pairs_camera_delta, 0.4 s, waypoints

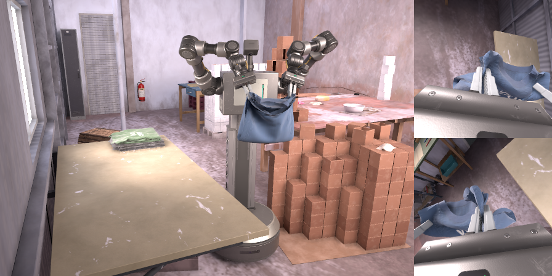R 218 -205 1601, 31 89 -33, -95 32 -1, 6. L 422 -211 1619, -19 91 -37, -95 -27 -18, 7. Base. Camera 1467, 0 -96 -27

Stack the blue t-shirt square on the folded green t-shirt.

R: position x=-1 y=+0 z=+0 rotation rx=+0.0 ry=-0.1 rz=-0.1 grip=-2 | L: position x=-1 y=+0 z=+0 rotation rx=+0.1 ry=+0.0 rz=+0.0 grip=+1 | base forward=+0 left=+0 turn_left=-9.8
